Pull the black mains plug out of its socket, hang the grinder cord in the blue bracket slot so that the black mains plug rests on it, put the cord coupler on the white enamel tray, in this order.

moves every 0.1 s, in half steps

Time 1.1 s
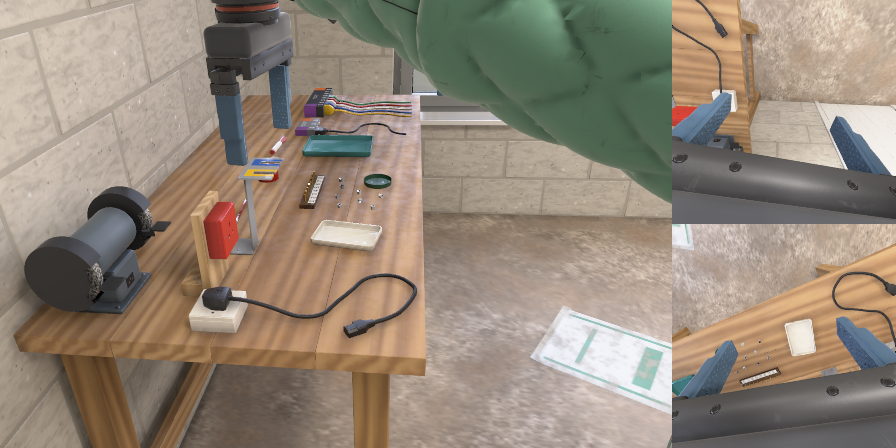C528 R554570525500600500469500405110e652534603 L479551398500600500469500405110e551516294

R503498499 L503498499500500500460
R507496509 L499504506500500500460
R514494524 L494514518501498503460
R520492542 L489530535501496505479
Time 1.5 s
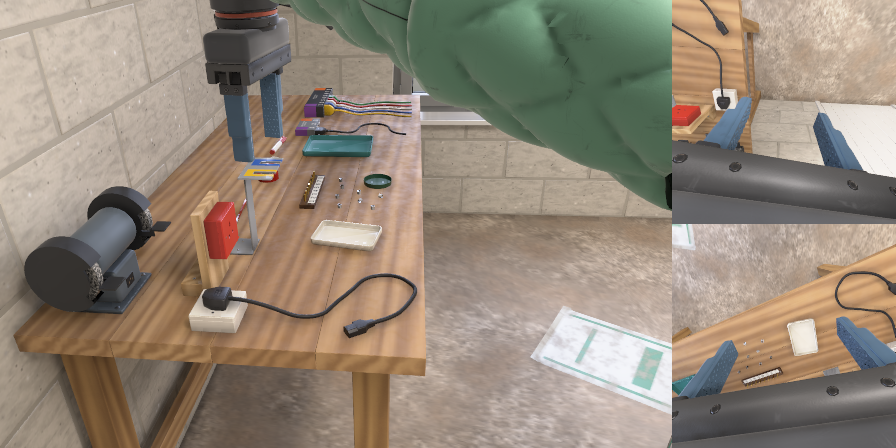C528 R556570528500600500469500405110e654534604 L478554400499600500470500405069e550516296

R525490556 L482542550501496505500
R527490565 L475556562500496507500
R529490566e543510514 L469564572502494508500e461516567
R528490563e541510513 L467572576502494508500
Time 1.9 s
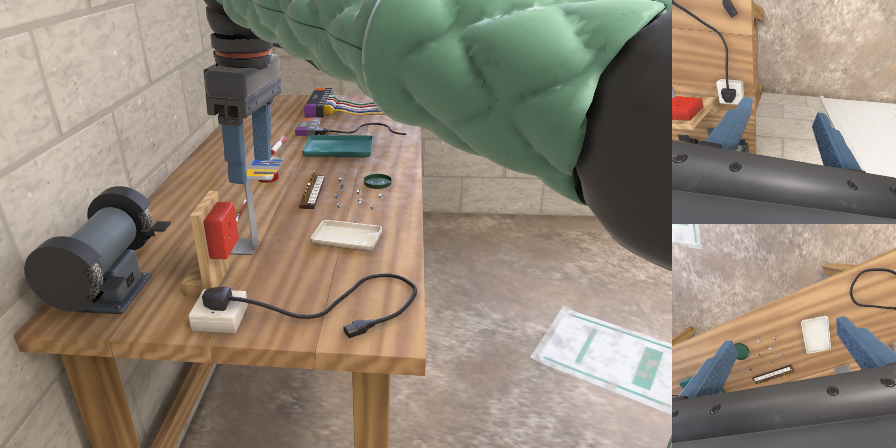C528 R561569541500600500469500405110e664536607 L472566414494600501474499403068e544519304

R529488561e536510510 L468568574503494511500
R529488561e539508509 L466572573503494511500
R529488561 L465572575503494511500
R527488560 L465572575504494509500
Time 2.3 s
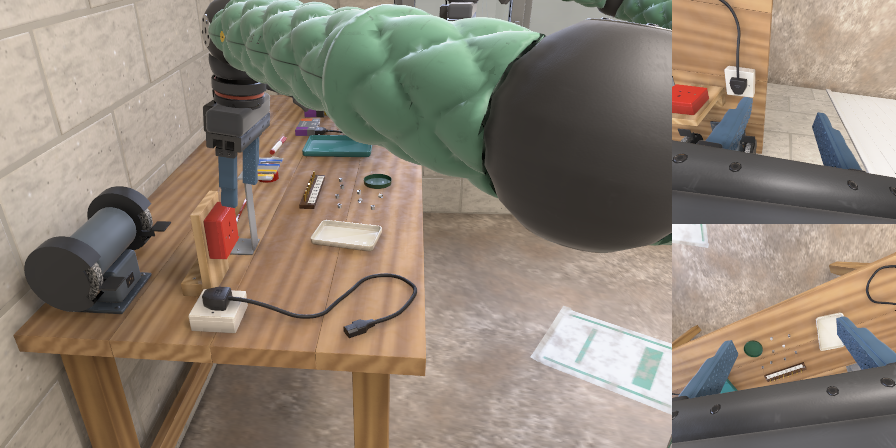C528 R566567554500600500470500405110e676538610 L464581429488599502478499402068e537523317

R526490559 L467570576504494509500
R523490551 L465572575503494511500e467534587
R520490542 L465572575503494511500e469534593
R514492524 L465570575503494511500e472540590
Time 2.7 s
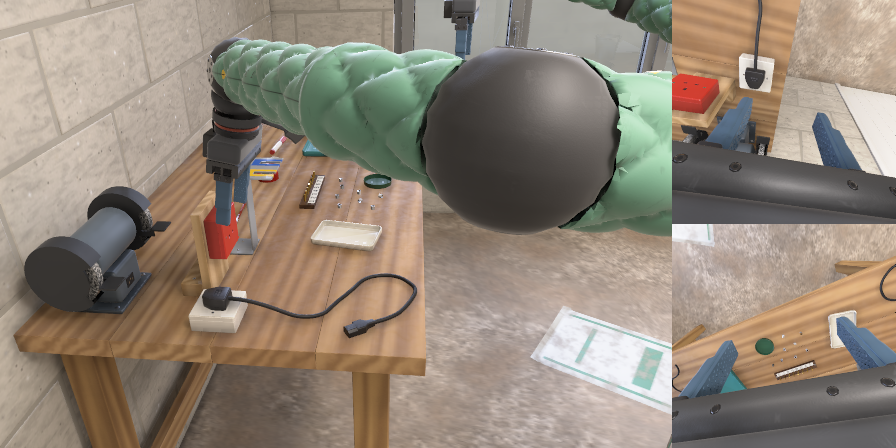C528 R570566565500600500469500405110e684540611 L457597445482598502483499402068e532528332

L464572574504492509500e473546598
L464574569504494509500e477548595
L464580562503494511500e479552595
L467590548502496508500
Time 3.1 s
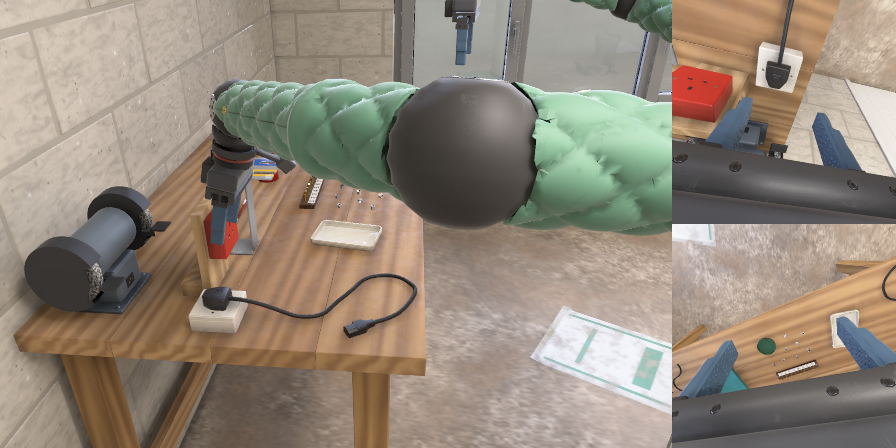C528 R570566565500600500469500405110e685540611 L449613460476597503487500401068e527536348

L471592529
L473592514
L479580504e492558549
L485562498
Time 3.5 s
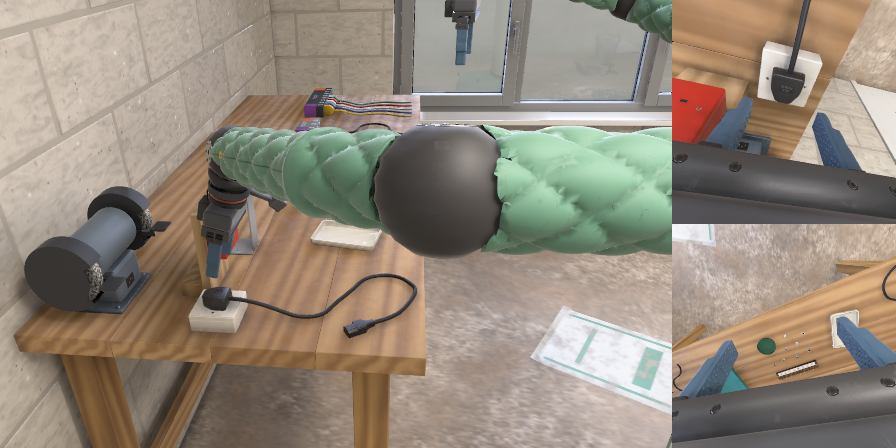C528 R570566565500600500469500405110e685540611 L444632463475597503487500401068e525548356

R504496498 L489544498
L496526500
L498508499
hold
hold
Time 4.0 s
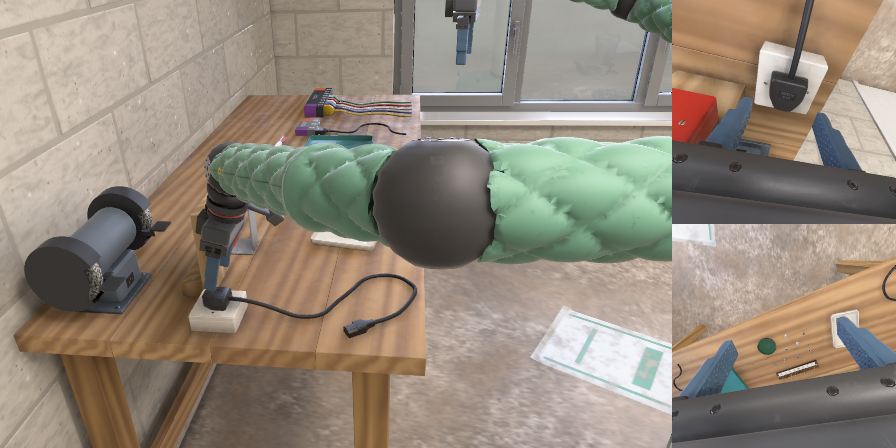C528 R571566565500600500469500405110e685540612 L442637463475597503487500401068e525551358

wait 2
R500494496 L502496497
R501492494 L503494495
hold
R503496495
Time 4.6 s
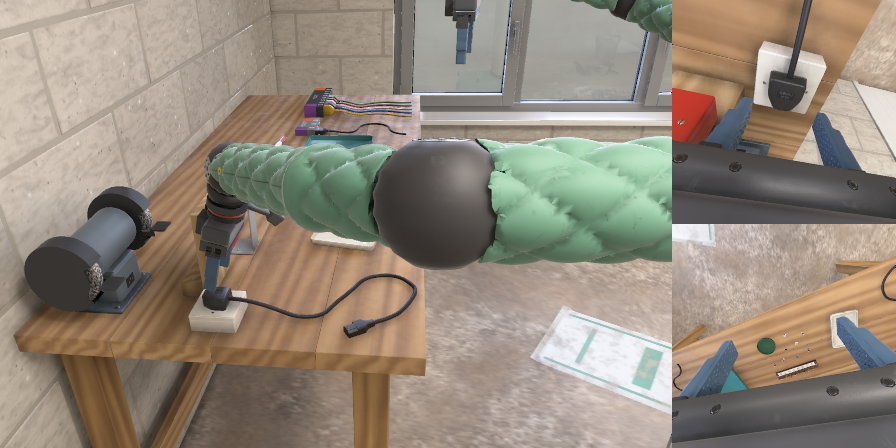C528 R571565565500600500469500405110e685540611 L442637463475597503487500401068e525551357

hold
hold
L499510497
L497524498
L494538499
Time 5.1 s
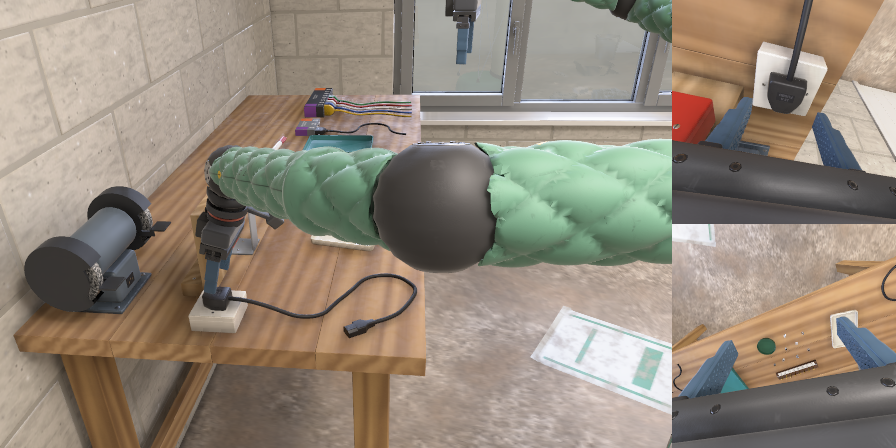C528 R571565565500600500469500405110e685540611 L442639463475597503487500401068e525553358

L492544498e498538536
L492542498e500536535
L497536498e499530534
Re487500499 L499530497e500532528
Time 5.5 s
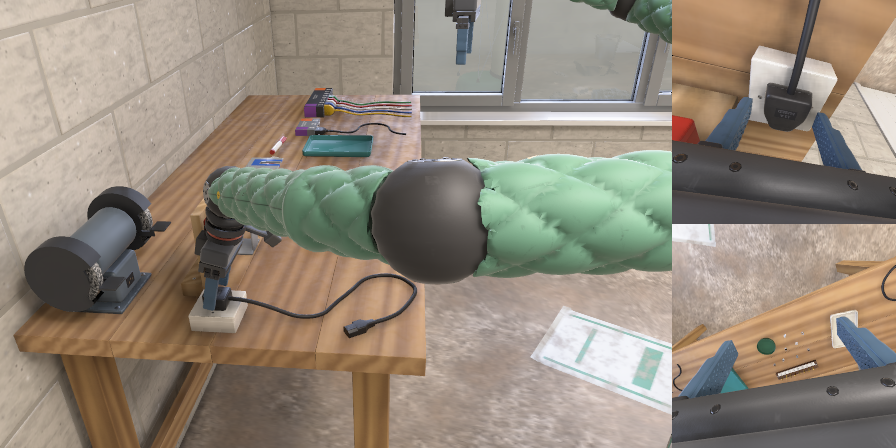C528 R571565565500600500469500405110e684541611 L440649463475597503487500401068e525557361

L501520498
L502510497
hold
L502506497500500500460
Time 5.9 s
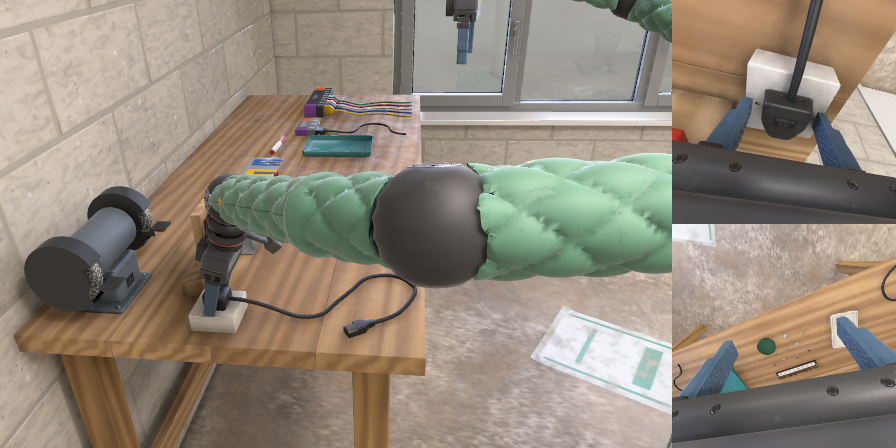C528 R571565565500600500469500405110e685540611 L440651463474597503487500401068e525559362

L504506498500500500460
L504506498500500500460
L504506498500500500460
L504506498500500500490
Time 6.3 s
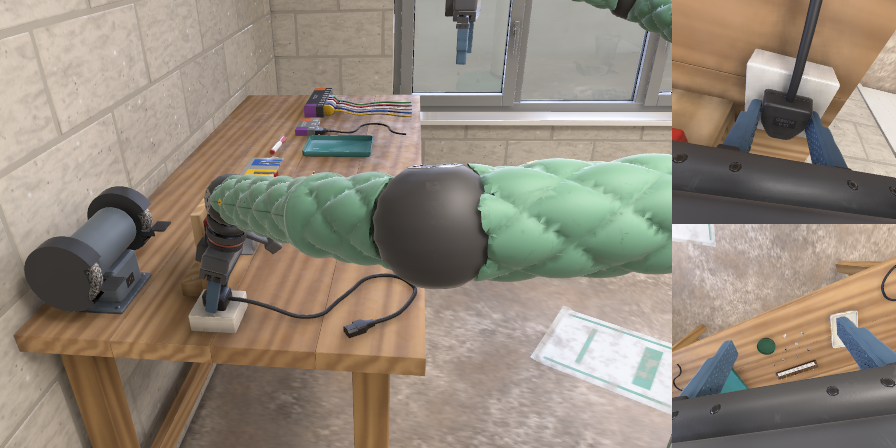C528 R571565565500600500469500405110e684540611 L440651463474597504487500401048e525559361

L504506498500500500490
L504506498500500500490
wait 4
L502492489503500499500
L501480487
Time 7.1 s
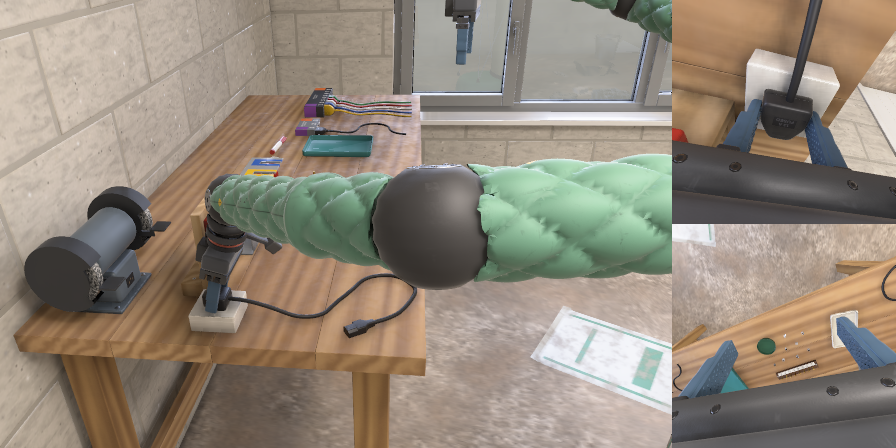C528 R571565565500600500469500405110e684540611 L440651463474597504487501401048e525559361

L502478497500498500500
L504476509496500502500
R506492494 L502476501499500502500
L501476487506500501500
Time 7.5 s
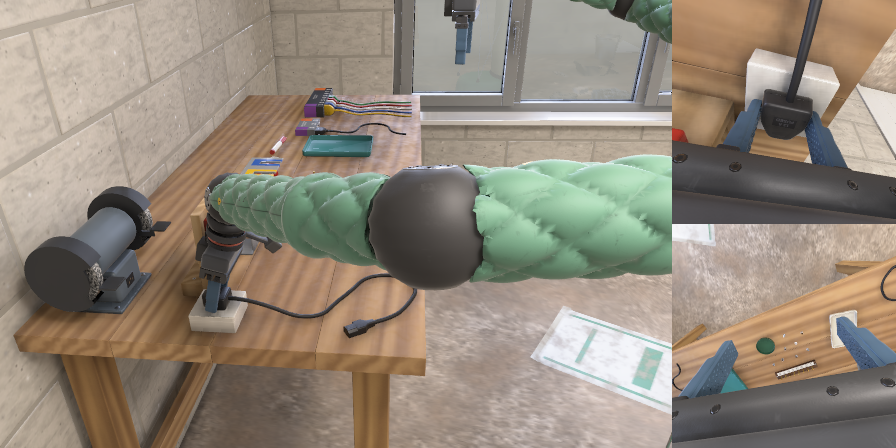C528 R570565565500600500470500405110e685540611 L440651463475597503487500401048e525559361

R505496499 L501476494502500501500
L503476506494498503500
R503496495e480500498 L503476499499500502500e500502532
L500476488509500501500
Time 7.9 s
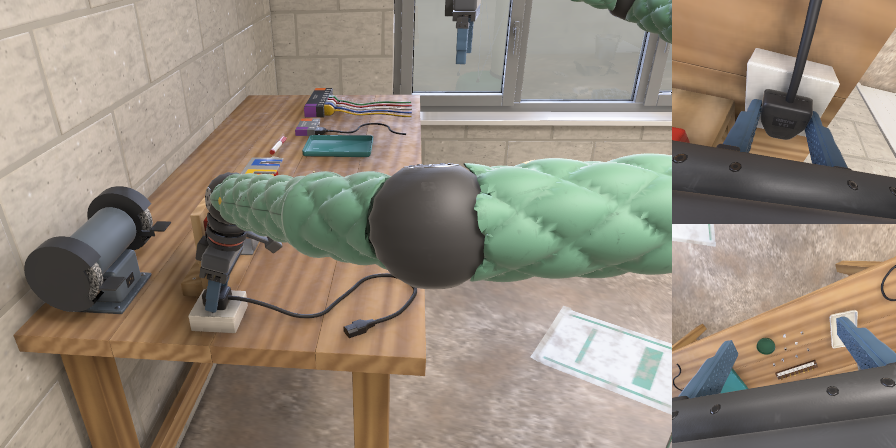C528 R570565565500600500470500405110e685540611 L440650463474596504487501401048e525558361

L501478494502498501500
R503496495 L503478506492498502500
R501496494 L502478501497500501500
L500478488507500500500
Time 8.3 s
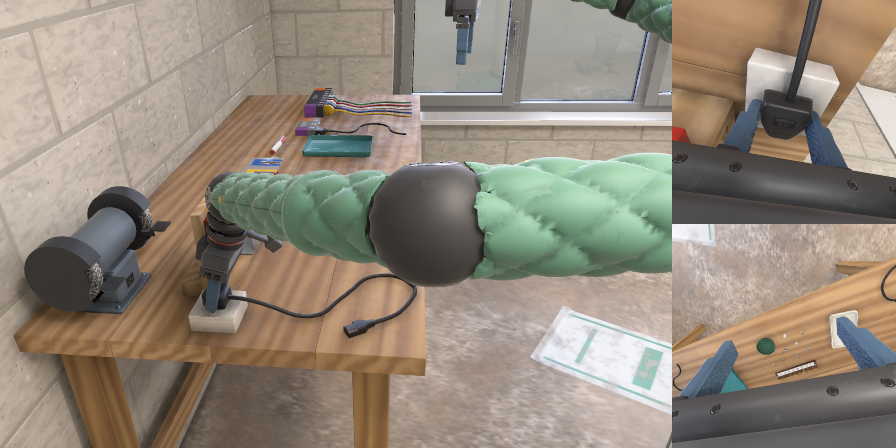C528 R571565565500600500470500405110e685540611 L440650463474597503487500401048e525558361

L501478494503500499500
R503494495 L503478506495498501500
L503478499498500503500
R500498496 L500478488506500501500
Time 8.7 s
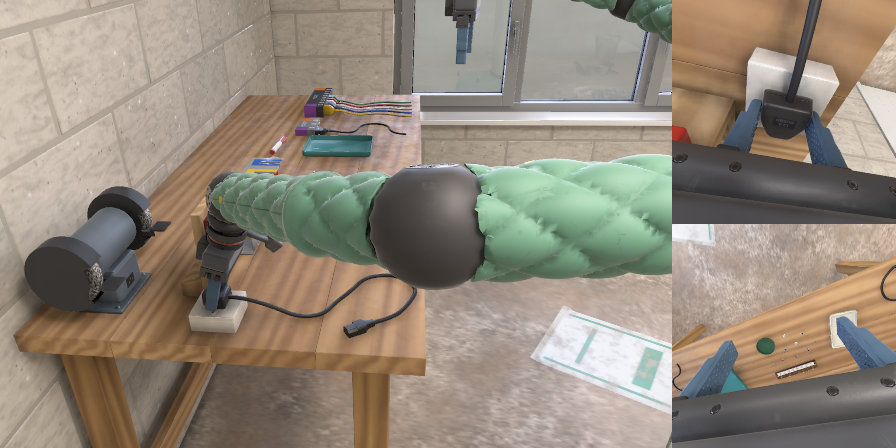C528 R570565564500600500470500405110e685540611 L440650463473596504487501401048e525558361

L501478494503498499500
R504496498 L503478506493498500500e498500547
L502478501497500501500e501502533
R500496496 L500478488506500501500e500508504
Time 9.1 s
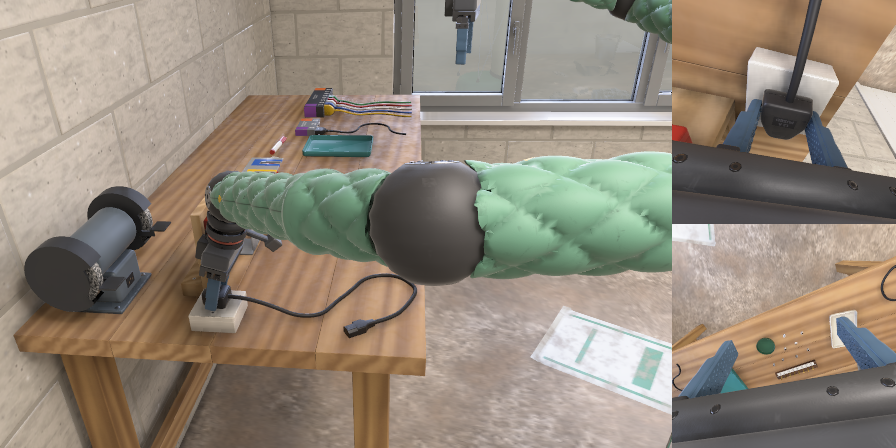C528 R570565565500600500470500405110e685540611 L440650463474596504487500401048e525558361

L501478494503500499500e501510514
R505494496 L503478506495500501500
L503478499497500501500
R500496496 L502478489506500501500
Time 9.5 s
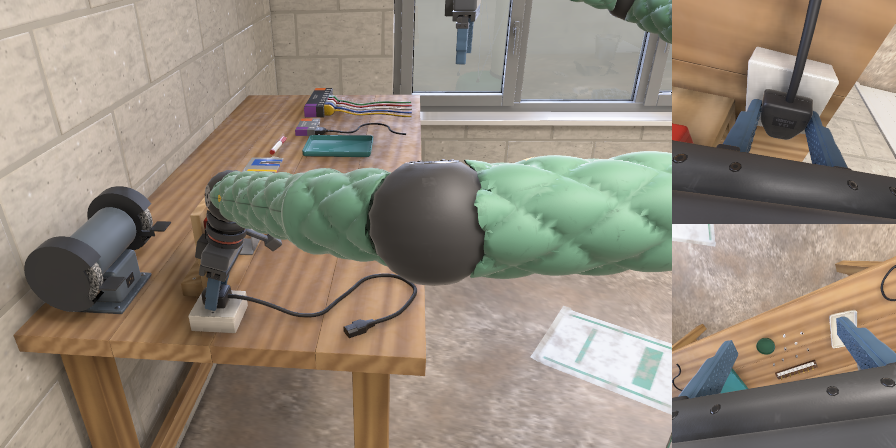C528 R570565565500600500470500405110e685540611 L440649463474597504487500401048e525557361

R503496499 L501478494502500501500
L504478509492498502500
R504496498 L505478515
hold
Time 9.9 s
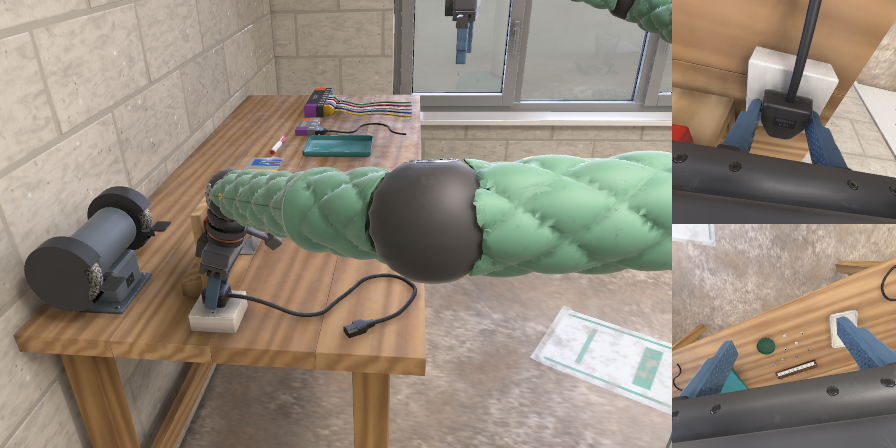C528 R570565565500600500470500405110e685540611 L440649463474596501487497401048e525557362

hold
R504496498 L505480507
R505496499
L502478497507500500500
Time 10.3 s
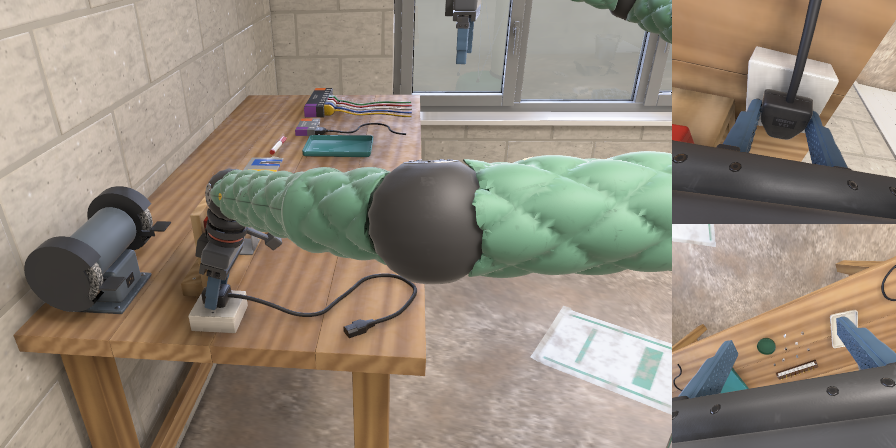C528 R571565565500600500469500405110e685540612 L440649463474596501487497401048e525557362

L501478487510500499500
R500496496 L503476495504498500500
L505476507496500502500
L503478502499500502500e498500531
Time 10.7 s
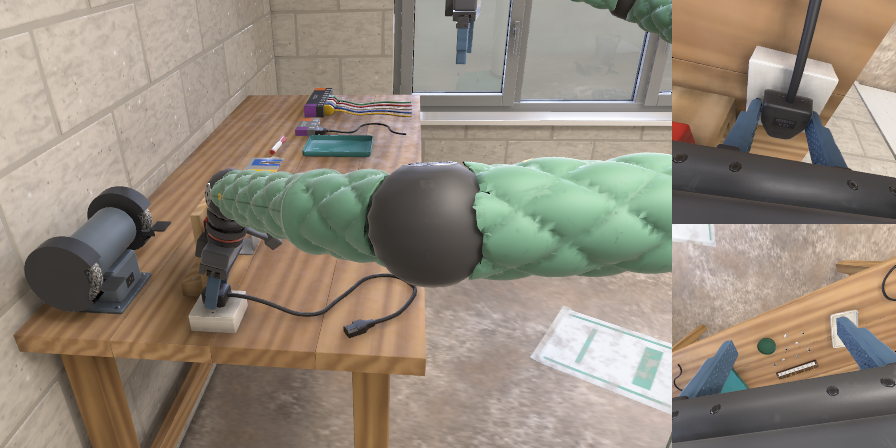C528 R571565565500600500469500405110e685540612 L440649463474596501487498401048e525558361

R503496495 L501478487507500500500
R505496499 L503478495503500499500
L505478507495500501500
L503478502497500501500
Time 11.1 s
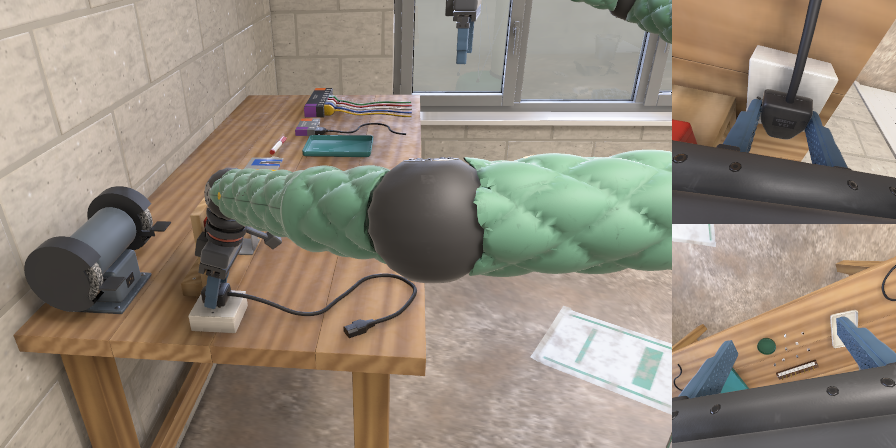C528 R571565565500600500469500405110e685540612 L440648463474596501487498401048e525557361

R500496496 L502478485507500500500
R502496497 L503482495504500500500
R504496498 L504490505493498500500
L503492502493498500500
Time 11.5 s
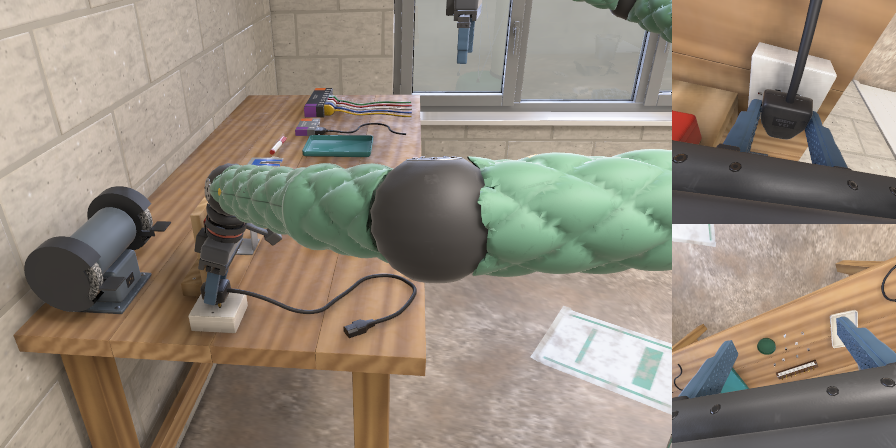C528 R571565565500600500469500405110e685540612 L440646463473596501488498401048e525557361

R500498500 L503494488505500499500
L501496494504502498500
R503494495 L505498507494500499500e499510548
L505496515
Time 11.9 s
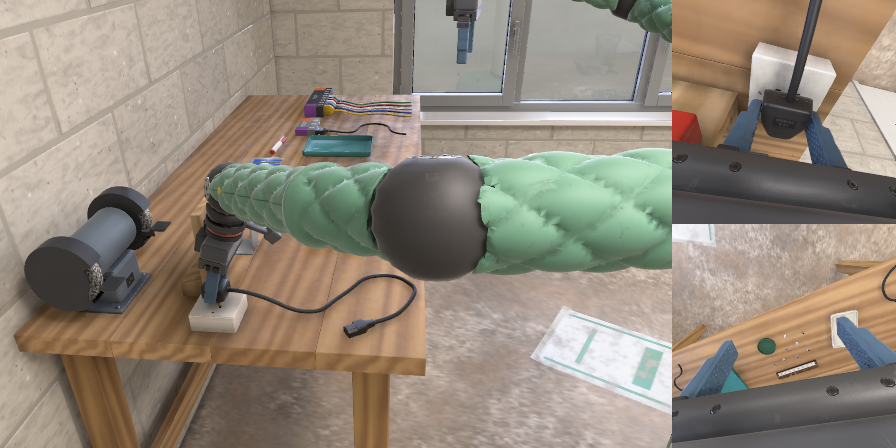C528 R571565565500600500469500405110e685540612 L440646463473596500488497401048e525556361

R501498498
hold
R503496499 L505496507
R504496498 L505494507
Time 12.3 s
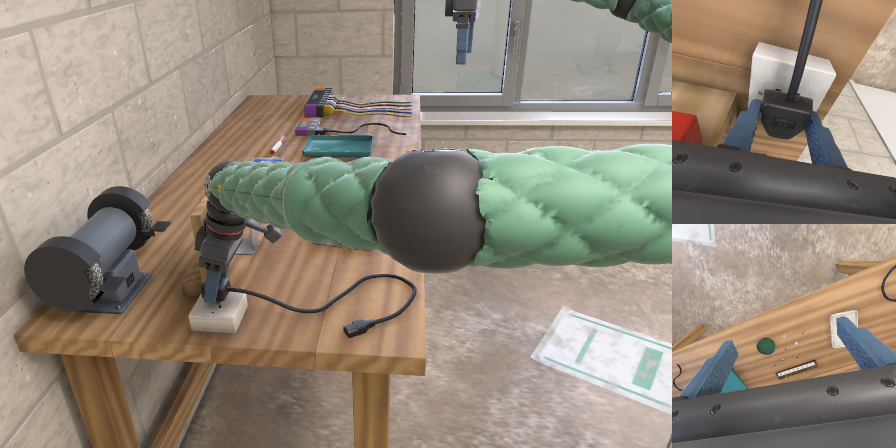C528 R571565565500600500469500405110e685540611 L440646464474596499489496401048e525556363

L504490498507502500500
L503486488509502501500
R500496496 L502484492
L503484502503500499500
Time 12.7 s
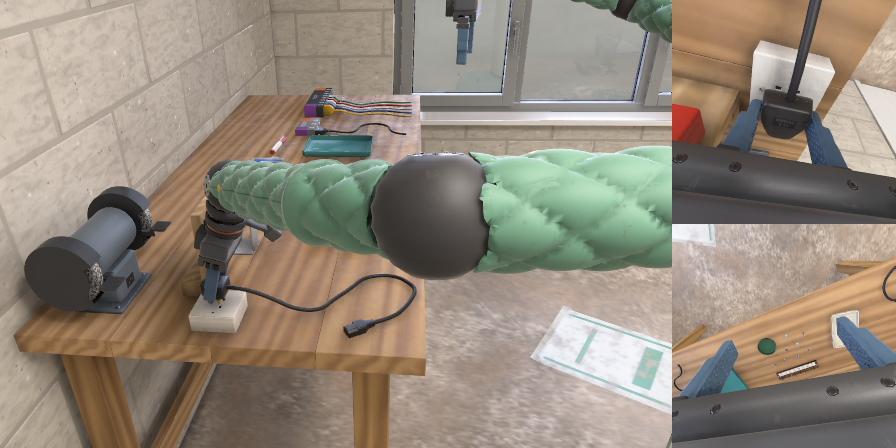C528 R571565565500600500469500405110e685540612 L440644464473596503487500401048e525555360

L504476505
R500496496 L505464496500500500500
L510452494501500510500e501480498
L519438504502500520500e503462495
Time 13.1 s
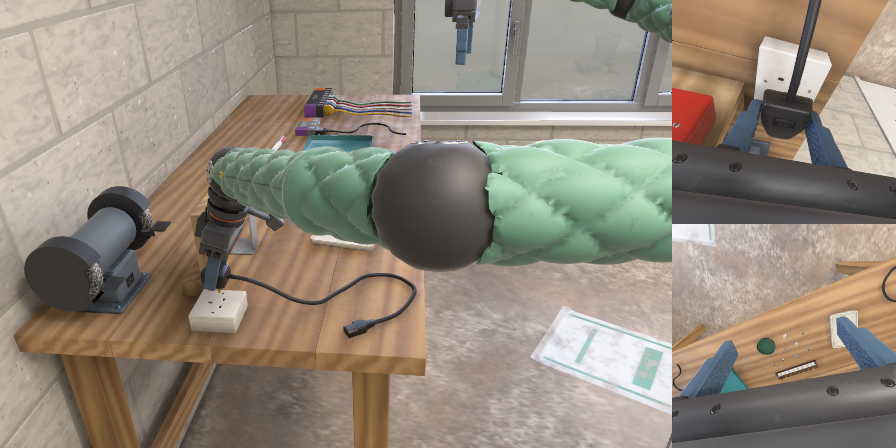C528 R570565565500600500470500405110e685540612 L441637464469595504488500401048e525552358

L528422512504500528500e503452490
L533412515504500533500e506452485
L533398515506500538500e507440488
R500498496 L536404514504500537500e509448493
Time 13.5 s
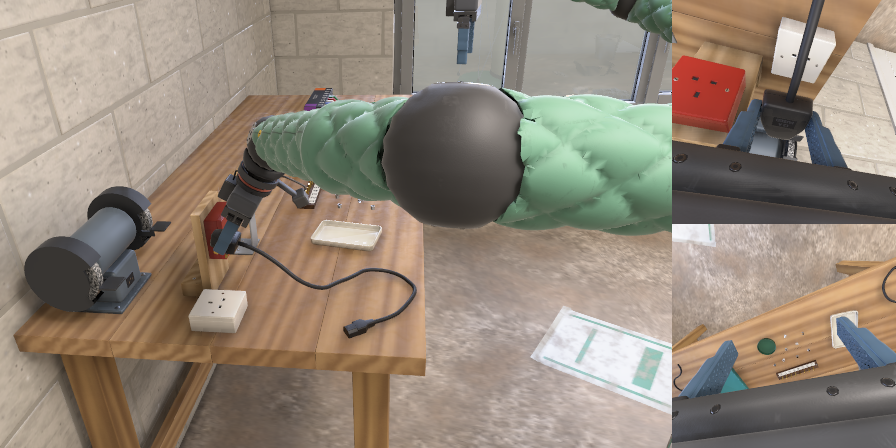C528 R571565565500600500469500405110e685540612 L448619467447585506488500401048e527538352

L537402517504500537500e508452502
L536408521505500535500e508458507
L537412528507500536500e506464517
L539414539506500538500e505468531
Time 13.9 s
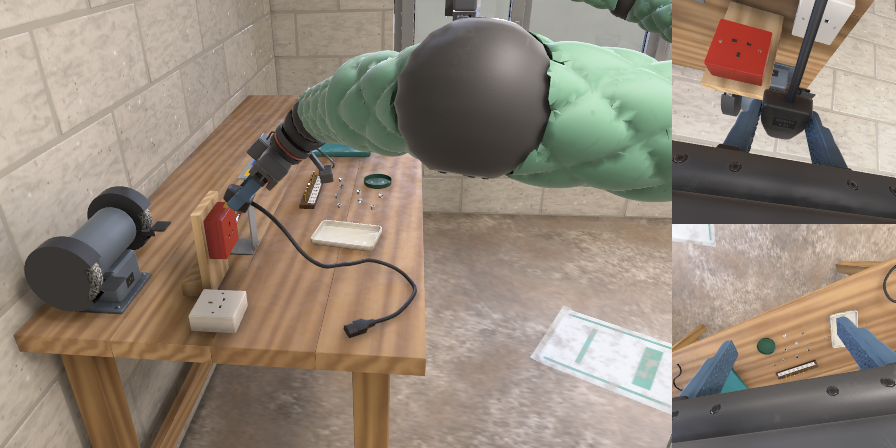C528 R571565565500600500469500405110e684540611 L455601473427568509488500401048e529527350

L541422549506500538500e503476550
L541428561506500538500e502482564
L543436574504500537500e501488577
L545446582505500535500e502494592
